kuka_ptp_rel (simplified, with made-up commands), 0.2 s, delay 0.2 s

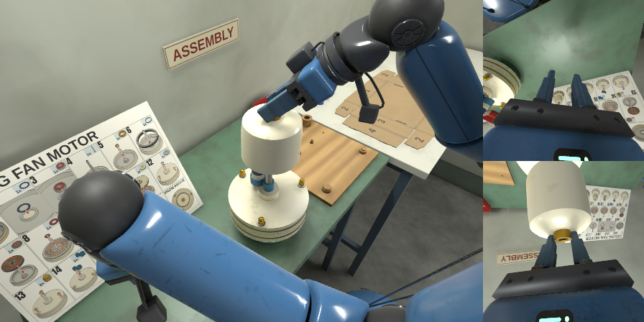R joints -42 5 132 -15 -95 16, 454 49 340, 65 25 -72, -34 94 1, 31. L joints 23 3 112 7 -111 -50, 440 340 176, 13 -7 -99, 50 87 0, 34. Torso joints 788. Base. Camera 198 372 618, 51 -49 -71, -72 -70 -3

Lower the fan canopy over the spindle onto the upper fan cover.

R: PTP_REL {A1 -0.19, A2 -2.51, A3 -2.86, A4 -0.19, A5 5.12, A6 1.58}
R: GRIP(0.4)
L: PTP_REL {A1 0.03, A2 0.03, A3 -0.06, A4 0.01, A5 0.02, A6 -0.02}
